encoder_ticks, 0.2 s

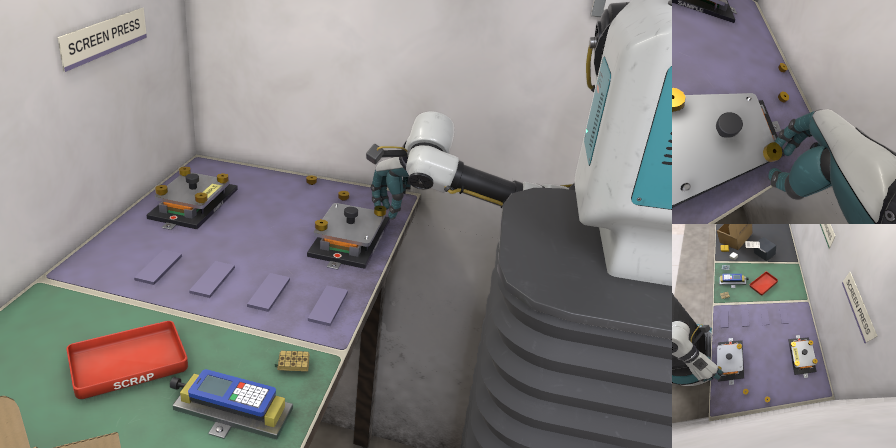R joints -9 18 117 -13 -87 57, 364 -377 55, 0 0 -100, 62 -79 0, 27, tips 16 28 124, 25 71 126, 6 68 126, -10 40 66, -21 39 60. Torso joints 406. Base. Camera 197 781 687, 20 -84 -50, -97 -25 4
1946,2253,3383,1895,1063,2694,27,16,28,124,25,71,126,6,68,126,-10,40,66,-21,39,60,406,0,0,2048

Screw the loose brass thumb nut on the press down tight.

1986,2264,3340,1912,1065,2690,23,15,28,124,23,66,125,6,65,125,-10,40,66,-21,39,60,406,-1,0,2047
